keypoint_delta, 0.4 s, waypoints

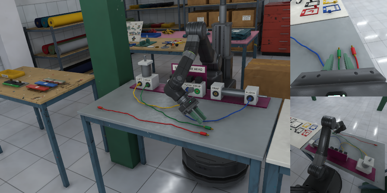R 223 637 1101, 59 66 -47, -62 0 -78, 32. Base. Camera 684, -4 40 92, 99 11 0

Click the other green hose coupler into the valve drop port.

R522530487498499492495499495 B500500500
